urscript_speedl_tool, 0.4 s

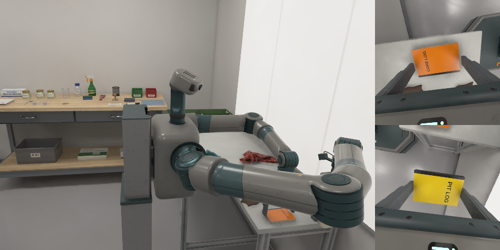R 541 576 780, 0 100 0, 98 0 20, 124. L 447 723 998, 0 100 0, -98 0 -20, 128. Base. Camera 1536, 1 31 95, 100 -4 0

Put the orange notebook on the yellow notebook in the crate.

speedl(in_tool([0.000, 0.000, 0.000, 0.00, 0.00, 0.00]), a=5) # right
rq_move(32) # right
speedl(in_tool([0.008, -0.004, 0.010, 0.00, 0.00, 0.00]), a=5) # left
rq_move(0) # left
set_base([0.000, 0.000, 0.000])
